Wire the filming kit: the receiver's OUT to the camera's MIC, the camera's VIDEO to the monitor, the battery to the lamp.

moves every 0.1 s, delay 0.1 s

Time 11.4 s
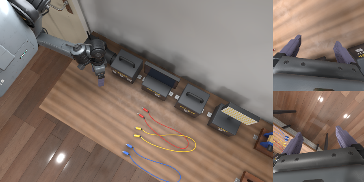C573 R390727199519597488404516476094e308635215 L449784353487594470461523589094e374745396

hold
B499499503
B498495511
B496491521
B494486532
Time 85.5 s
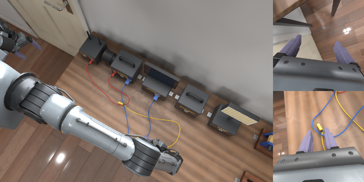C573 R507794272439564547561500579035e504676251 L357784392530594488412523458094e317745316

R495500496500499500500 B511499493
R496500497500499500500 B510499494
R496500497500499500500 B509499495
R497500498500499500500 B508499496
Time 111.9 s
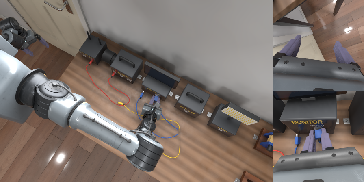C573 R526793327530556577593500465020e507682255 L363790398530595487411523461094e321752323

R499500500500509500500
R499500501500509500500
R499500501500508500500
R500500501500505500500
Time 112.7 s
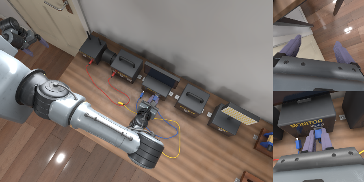C573 R526793328542556571586499449020e508684256 L363790398530594487411523461094e321752323

hold
R504499506
R505499508
R506499510
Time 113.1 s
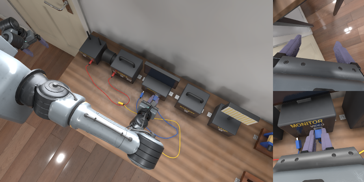C573 R526793328542557571586499450020e508684256 L363790398530594487411523461094e321752323

R507499512
R508499514
R509498515
hold
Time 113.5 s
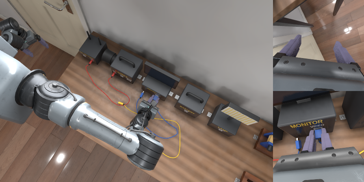C573 R526793328541558570586499450020e508683255 L363790397530594487411523461094e321752323

R508499514
R505499509
R504499507
R502499504
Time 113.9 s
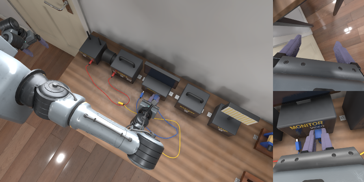C573 R526794329542557571586499449020e508684256 L363790398530594487411523460094e321752323

R501499502
hold
hold
R500500500
R499500498
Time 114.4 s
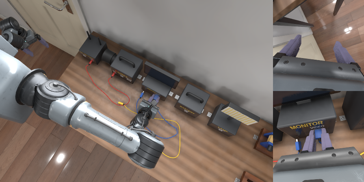C573 R526794329542557571586499449020e508684256 L363790398530594487411523461094e321752323

hold
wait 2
R499500498500500500515
hold
hold
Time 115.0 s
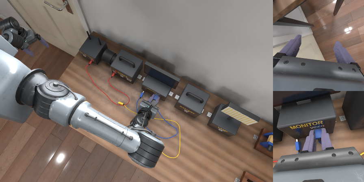C573 R526794329542556571586499449020e508685256 L363790398530594487411523461094e321752323

hold
hold
hold
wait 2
R495492492
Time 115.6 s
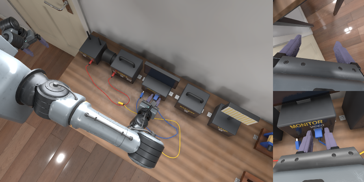C573 R526794328542556571586499449035e508684256 L363790398530594487411523461094e321752323

R490484485
R483484485498499502500
R476487492496498503500
R469495503494496504500
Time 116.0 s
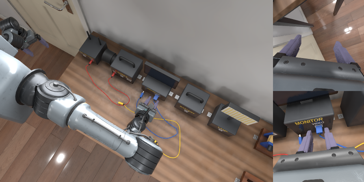C573 R520788323541558570587500450035e505677250 L363790398530594487411523461094e321752323

R465503512491495505500
R468506515491495505500
R475505512493496504500
R486503506496498502500
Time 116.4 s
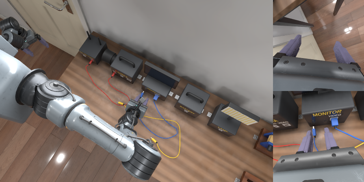C573 R506789327532569565590500456035e504676249 L363790398530594487411523461094e321752323

R495501502
hold
hold
R504507507500502500490
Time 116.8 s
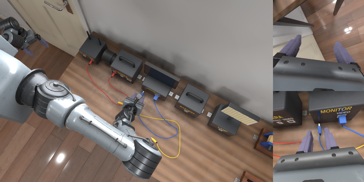C573 R504789328531571564590500457035e505676250 L363790398530594487411523461094e321752323

R508515514500504500500
R508518518500504500500
R508518515500503500500
R506517510500502500500
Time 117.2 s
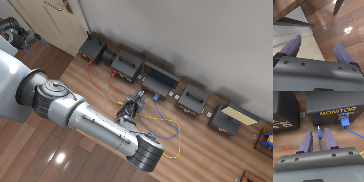C573 R507795334534571562588500453028e508684257 L363790398530595487411523461094e321752323

R503513505
R501507502
hold
hold
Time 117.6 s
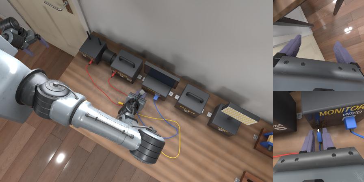C573 R508800337534571562588500452025e509687260 L363790398530595487411523461094e321752323

R500500499500500500483
hold
hold
hold
hold
